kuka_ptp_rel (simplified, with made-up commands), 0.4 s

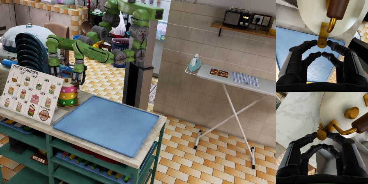R joints -21 58 2 48 127 138 63, 651 20 1004, 0 0 -100, 8 100 0, 20, tips 18 -18 146, 18 18 146, -18 5 143, -18 -6 143. L joints -2 -6 81 39 117 152 163, 531 180 1003, 0 0 -100, -72 -69 1, 23, tips 18 19 146, 18 -19 146, -18 -8 144, -18 8 144. Torso joints 753. Base. Camera 1157 1605 1761, -56 -69 -46, -81 58 11

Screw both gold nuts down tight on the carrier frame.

R: PTP_REL {A1 0.71, A2 -2.38, A3 -1.08, A4 5.51, A5 -3.09, A6 4.04, A7 37.29}
R: GRIP(5.4)
R: SET_thumb({thumb_x -0.2, thumb_y -1.9, thumb_z 1.5})
R: SET_index({index_x 0.0, index_y 2.9, index_z 1.6})
R: SET_middle({middle_x 0.0, middle_y 3.0, middle_z 2.0})
R: SET_ring({ring_x 0.0, ring_y -2.9, ring_z 1.7})
L: PTP_REL {A1 0.54, A2 2.43, A3 3.42, A4 -10.15, A5 8.00, A6 -10.07, A7 -39.95}
L: GRIP(5.8)
L: SET_thumb({thumb_x 0.3, thumb_y -1.0, thumb_z 0.1})
L: SET_index({index_x 0.0, index_y 1.0, index_z 0.2})
L: SET_middle({middle_x 0.0, middle_y 1.0, middle_z 0.5})
L: SET_ring({ring_x 0.0, ring_y -0.9, ring_z 0.5})
SET_torso({t1 5.0})
